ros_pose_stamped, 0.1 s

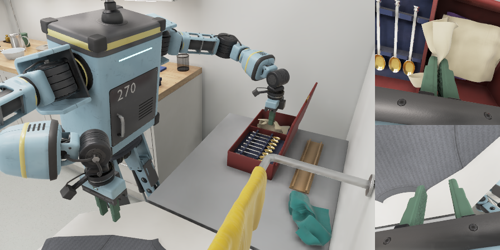R 283 -373 173, 0 0 -100, -100 0 0, 34. L 484 424 107, -1 0 -100, 0 100 0, 4. Base. Camera 747 -718 750, -45 73 -50, 86 51 -2
right_pose: {position: {x: 0.2834, y: -0.3734, z: 0.1729}, orientation: {x: -0.707, y: 0.707, z: -0.002, w: 0.001}}
right_gripper: {position: 0.0342}
left_pose: {position: {x: 0.4843, y: 0.4242, z: 0.1066}, orientation: {x: -0.001, y: -1.000, z: 0.002, w: 0.003}}
left_gripper: {position: 0.0035}
base: {forward: 0.0000, left: 0.0000, turn_left: 0.000}

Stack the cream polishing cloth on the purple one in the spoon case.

right_pose: {position: {x: 0.2834, y: -0.3734, z: 0.1733}, orientation: {x: -0.707, y: 0.707, z: -0.002, w: 0.001}}
left_pose: {position: {x: 0.4844, y: 0.4362, z: 0.1056}, orientation: {x: -0.001, y: -1.000, z: 0.002, w: 0.003}}
left_gripper: {position: 0.0037}
base: {forward: -0.0001, left: 0.0000, turn_left: 0.000}
